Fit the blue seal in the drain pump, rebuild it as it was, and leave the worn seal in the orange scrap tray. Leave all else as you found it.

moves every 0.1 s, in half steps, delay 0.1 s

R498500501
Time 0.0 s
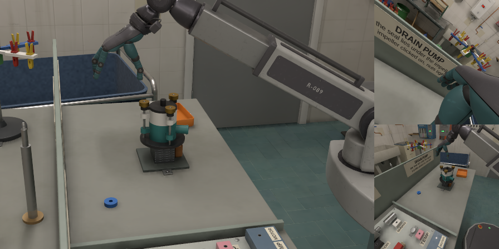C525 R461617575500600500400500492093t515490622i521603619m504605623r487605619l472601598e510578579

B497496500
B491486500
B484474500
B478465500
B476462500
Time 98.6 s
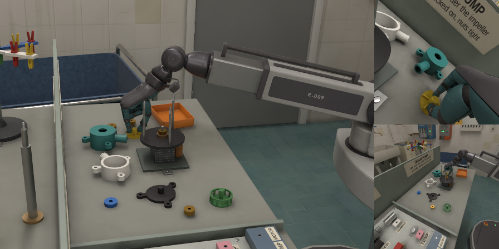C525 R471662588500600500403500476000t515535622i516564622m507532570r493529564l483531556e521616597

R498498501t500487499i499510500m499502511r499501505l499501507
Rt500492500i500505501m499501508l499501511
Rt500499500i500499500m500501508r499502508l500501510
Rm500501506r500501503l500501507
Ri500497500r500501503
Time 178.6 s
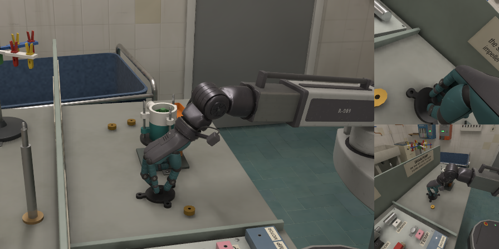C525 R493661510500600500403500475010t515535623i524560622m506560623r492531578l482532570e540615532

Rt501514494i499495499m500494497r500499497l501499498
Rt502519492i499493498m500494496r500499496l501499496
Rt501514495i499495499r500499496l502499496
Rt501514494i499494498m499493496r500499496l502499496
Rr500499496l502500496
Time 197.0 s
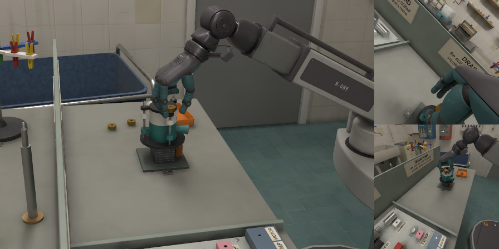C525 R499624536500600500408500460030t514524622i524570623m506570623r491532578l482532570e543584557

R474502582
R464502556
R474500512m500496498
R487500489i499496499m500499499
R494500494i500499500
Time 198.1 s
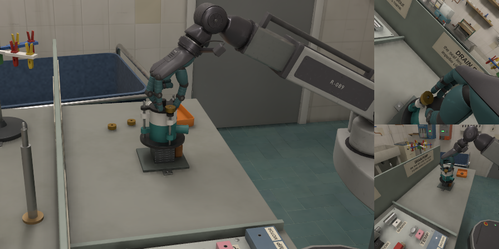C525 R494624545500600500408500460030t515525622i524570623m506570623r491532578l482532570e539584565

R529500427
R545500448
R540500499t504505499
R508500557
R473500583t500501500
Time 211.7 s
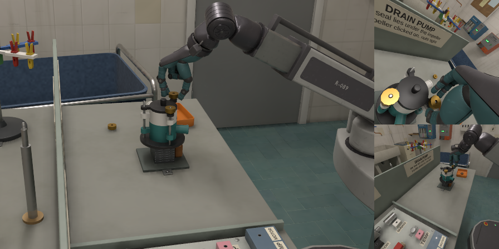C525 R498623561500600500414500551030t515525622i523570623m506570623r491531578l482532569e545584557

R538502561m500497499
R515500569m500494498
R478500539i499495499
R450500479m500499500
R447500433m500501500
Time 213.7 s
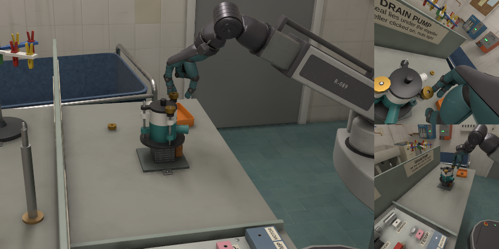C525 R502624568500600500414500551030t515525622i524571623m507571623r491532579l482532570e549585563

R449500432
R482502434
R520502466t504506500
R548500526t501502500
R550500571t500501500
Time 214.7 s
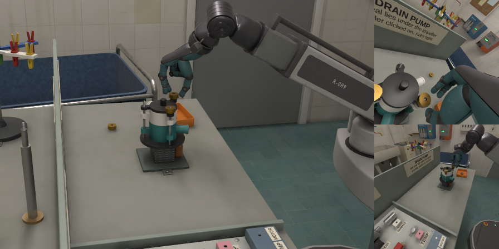C525 R497624567500600500414500551030t514524622i524570623m507570623r491532579l482532570e544584562

R520502466t505506499
R548500526t501502500
R548500572
R516502571
R478500539
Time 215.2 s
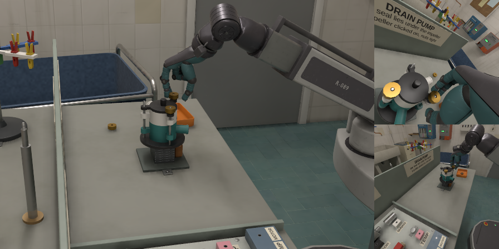C525 R501624564500600500414500551033t515525622i525574623m507572623r491532579l482532570e549585560

R450500479
R447500433
R481500433
R520502466t506506499
R548500526t502502499
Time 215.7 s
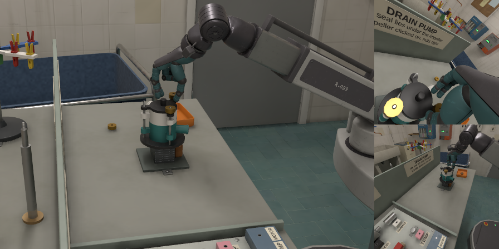C525 R494624559500600500414500551031t514524622i524570623m507570623r491532579l482532570e541584555

R550500571
R516502571t499499500
R476500540
R450500479
R449500432
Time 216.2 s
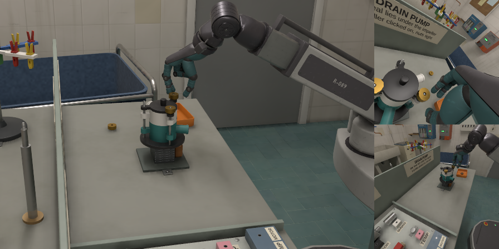C525 R500624569500600500414500551030t515525622i524570623m507570623r491532579l482532570e547585564

R481500433
R520502466t505506500
R548500526t502502500
R550500571t501501500
R522502561
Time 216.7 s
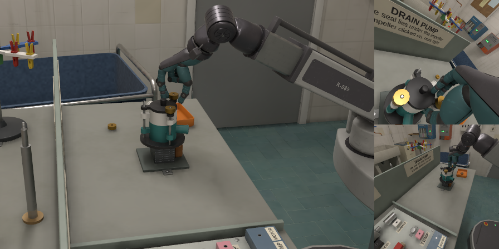C525 R499624560500600500414499551032t515525622i524570623m507575624r491532579l482532570e546585556

R490500524
R481500503
hold
hold
hold
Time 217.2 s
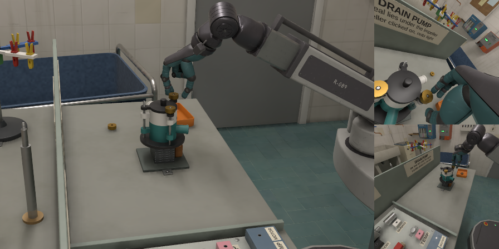C525 R500624567500600500414500551029t515525622i524570623m507570623r491532579l482532570e547585562

R492500514
R485500518
R467500477
R456500433
R484500433
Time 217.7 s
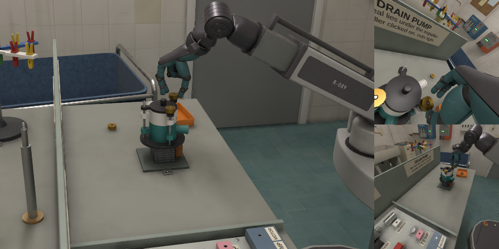C525 R496624565500600500414500551034t510521622i524570623m507570623r491532579l482532570e544585562

R520502466t505506499
R547500524t501502500
R548500572
R516502571
R477500538
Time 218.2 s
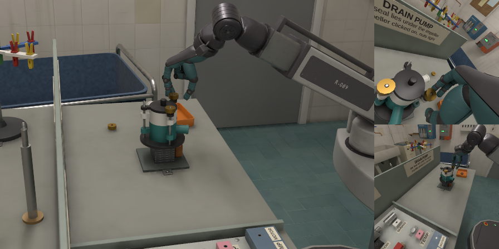C525 R502624567500600500414500551031t515525622i524573623m507571623r491532579l482532570e549585560

R449500478
R447500433
R482500434
R520502466t505506499
R548500526t501502499
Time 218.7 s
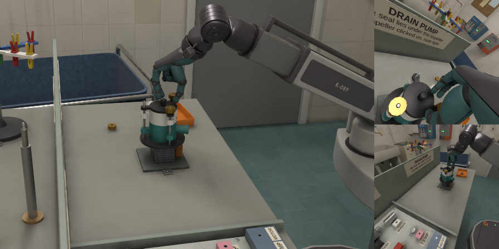C525 R495624558500600500414500551030t515524622i524570623m507570623r491532579l482532570e541584555

R548500572
R516502571t500499500
R477500538
R450500479
R447500433
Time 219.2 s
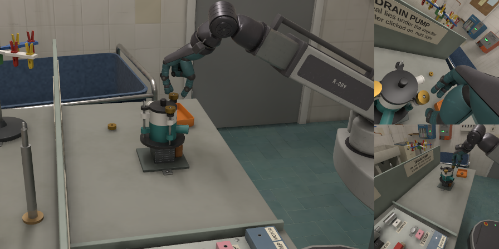C525 R498624568500600500414500551030t515525622i524570623m507570623r491532579l482532570e547585564

R482500434
R520502466t504506499
R548500526t501502500
R550500571t500501500
R516502571
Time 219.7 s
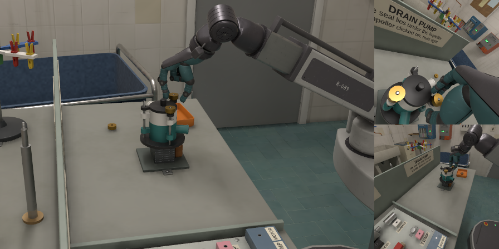C525 R500624562499600500414500551033t515525622i524572623m507574624r491532579l482532570e546585556

R478500539
R450500479
R447500433
R482500434
R520502466t505506499
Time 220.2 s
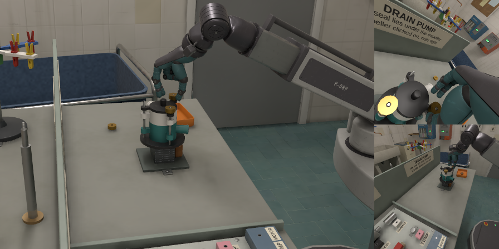C525 R494624560500600500414500551033t513522622i524570623m507570623r491532579l482532570e541584558

R548500526t501502500
R550500571
R516502571
R476500540
R450500479
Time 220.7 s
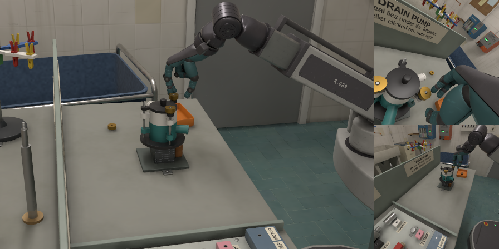C525 R501624569500600500414500551030t515525622i524570623m507570623r491532579l482532570e549585563

R449500432
R482500434
R520502466t506506499
R548500526t502502500
R549500569
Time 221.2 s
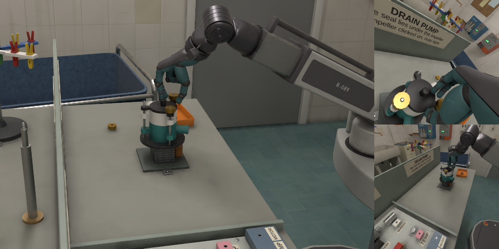C525 R498624558500600500414500551030t515525622i524570623m507572623r491532579l482532570e543584554

R521502559
R491500525t500499500
R481500503
hold
hold
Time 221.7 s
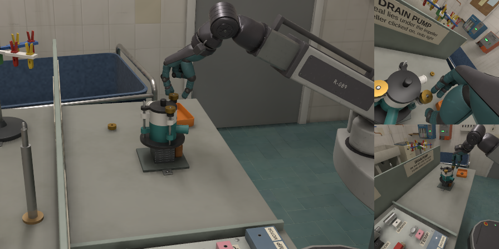C525 R500624567500600500414500551030t515525622i524570623m507570623r491532579l482532570e547585562

R499500503
R499498503t500499500i500502500m500502500
R497484504t500496500i500504500m500504500
R494472506
R483472511500502500500
R468480520500504500500
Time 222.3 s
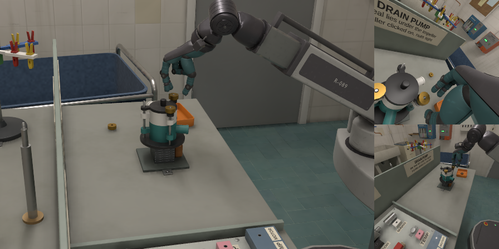C525 R500621567500600500414500551036t515522622i524573623m507573623r491532579l482532570e547582562

R448498531500506500500
R432514542500508500500
R424528548500510500500
R420538550500510500500
R422548549500510500500
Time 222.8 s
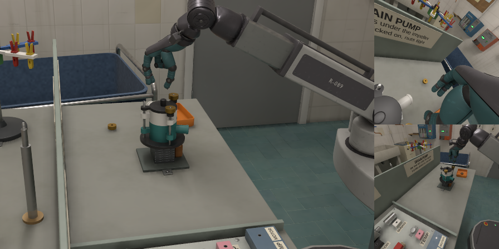C525 R486621576500600500417500556038t515521622i524574623m507574623r491532579l482532570e532582568

R424554548501510502500
R426558548501510502500
R429562546501510502500
R434568543501510502500
R439572538501510502500
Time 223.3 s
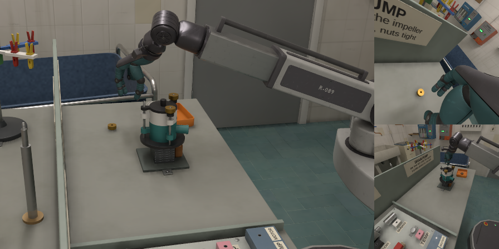C525 R466636589501600500423501564038t515521622i524574623m507574623r491532579l482532570e512593576

R449572532500508500500
R462572526500508500500
R476560515501506502500
R489542508501504502500
R497522504
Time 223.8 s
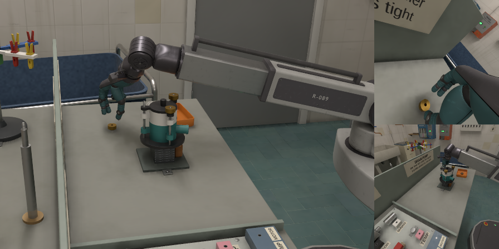C525 R454654596501600500428500569038t515521622i524574623m507574623r491532579l482532570e500609581

hold
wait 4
R500500500
hold
hold
hold
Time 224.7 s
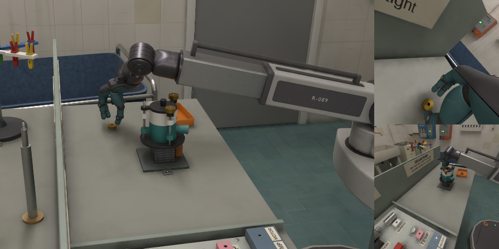C525 R454657596500600500428500570038t515521622i524574623m507574623r491532579l482532570e500611581

R500514500
R500528500t500503500i500497500m500498500
R498528501t500507500i500494500m500495500
R498520501t500510500i500491500m500492500
R501512502t500511500i500494500m500490500
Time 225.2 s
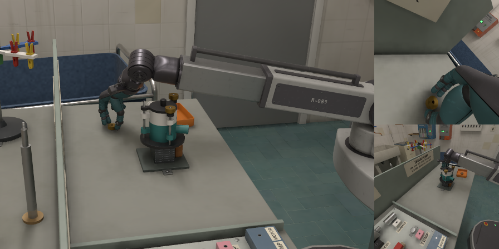C525 R454662596500600500428500570030t515525622i524570623m507571623r491532579l482532570e500615581

Rt500505500i500494500m500495500
R498500501i500495500m500495500
Rt500506497m500497498r500499498
Rt501513495i499494499m499494498r500499496l501499497
Rt501514495l501499496
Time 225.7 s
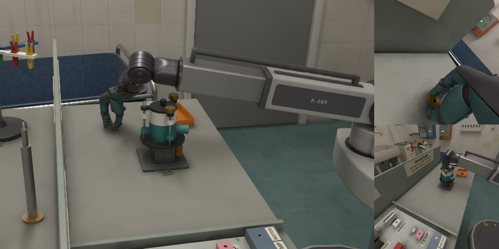C525 R454663596500600500428500570019t515530622i524563623m507565623r491532578l482532570e500616581

Rt501514496i499494499m499493498r500499496l502499496
Rr500499496l502499496
Rm500493497r500499496l501500496
Rr500499496l501499496
R500498500500502500500r500499496l501499496
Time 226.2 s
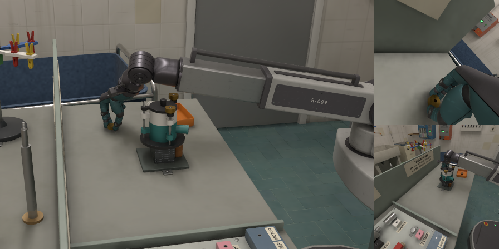C525 R454663596500600500428500570017t515531622i524563623m506564623r492530573l484531563e500616581

R504484495500504500500r500499496l500500496
R508466486500506500500
R518446470500510500500r500499496
R524432453500516500500r500500496l500501498
R532426442500520500500t502514495i499494499r500500496
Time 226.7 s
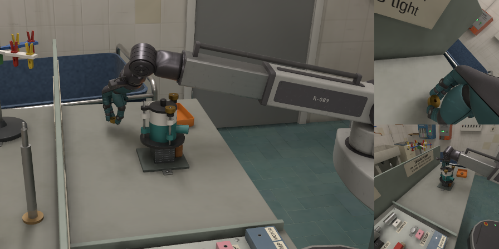C525 R456654591500600500433500574017t515531622i524563623m506564623r492529568l483531558e502610577

R535422435499520498500t502516494i499493498m500492497r500500496
R539422433499522498500t502518493i498492498m500491497
R539424431499522498500t502519493i498491498r500500497
R539426431500522500500t502518493
R540426428500522500500m499490496
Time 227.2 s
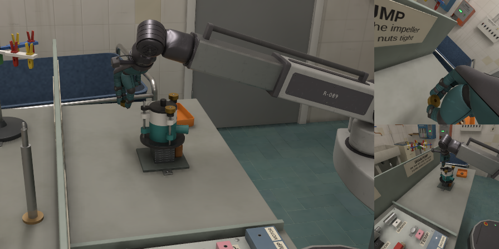C525 R467634573500600500449500586017t515532622i524563623m506565623r492529564l483531556e506593559

R541430425499520498500
R540436428499520498500
R537452434499518498500
R531468444499514498500
R520492462499510498500
